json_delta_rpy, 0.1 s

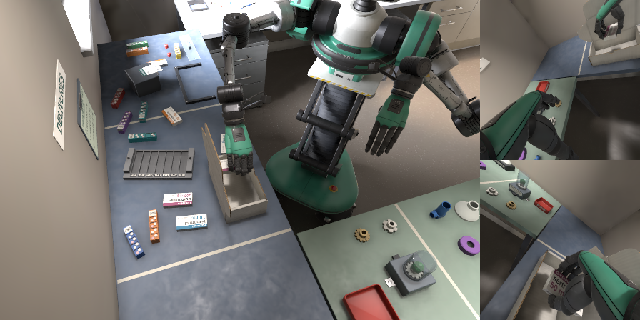R 664 -114 140, -2 0 -100, 72 69 -1, 42, tips 15 17 125, 20 74 125, 4 74 125, -12 73 121, -28 70 110. L 422 206 212, 0 0 -100, -100 0 0, 96, tips 15 12 123, 21 -106 124, 4 -106 125, -12 -107 122, -28 -104 102. Base. Camera 1208 183 922, -55 -31 -78, -50 86 1

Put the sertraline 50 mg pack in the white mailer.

{"right": {"position": {"x": 0.7, "y": 0.4, "z": -0.6}, "grip": 0.28}}
